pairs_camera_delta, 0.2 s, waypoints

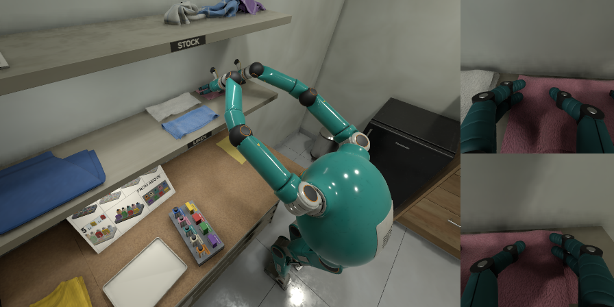R -17 -426 1197, -62 -6 78, 70 -48 52, 39, tips 0 -28 146, 12 27 147, -12 30 146. L -130 -348 1110, -62 -6 78, 70 -48 52, 39, tips 0 28 146, 12 -27 147, -12 -30 146. Base. Camera 949, 5 -71 -70

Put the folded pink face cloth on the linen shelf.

R: position x=+0 y=-2 z=+2 rotation rx=-0.4 ry=+0.0 rz=+0.0 grip=+4 thumb thumb_x=+0 thumb_y=-2 thumb_z=+0 index index_x=+0 index_y=+0 index_z=+0 middle middle_x=+0 middle_y=+4 middle_z=+0 | L: position x=-1 y=+1 z=+0 rotation rx=-0.3 ry=+0.1 rz=-0.1 grip=+4 thumb thumb_x=+0 thumb_y=+1 thumb_z=+0 index index_x=+0 index_y=-2 index_z=+0 middle middle_x=+0 middle_y=-5 middle_z=+1 | base forward=-1 left=+0 turn_left=+0.0
